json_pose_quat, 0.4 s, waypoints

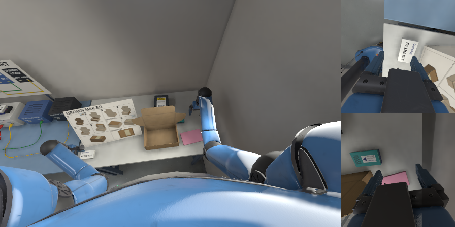R 553 -257 142, 6 0 -100, 0 -100 0, 94. L 342 554 79, 0 0 -100, 100 -2 0, 75. Base. Camera 102 -9 901, 52 -6 -85, -12 -99 0
{"right": {"position": [0.553, -0.257, 0.142], "rotation": [0.001, 1.000, 0.000, 0.031], "gripper": 0.094}, "left": {"position": [0.342, 0.554, 0.079], "rotation": [0.001, -0.713, -0.701, 0.000], "gripper": 0.075}, "base": [0.000, 0.000, 0.000]}

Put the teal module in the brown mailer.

{"right": {"position": [0.551, -0.257, 0.143], "rotation": [0.001, 0.999, 0.000, 0.033]}, "left": {"position": [0.340, 0.554, 0.079], "rotation": [0.000, -0.713, -0.701, -0.001]}, "base": [0.010, -0.004, 0.005]}
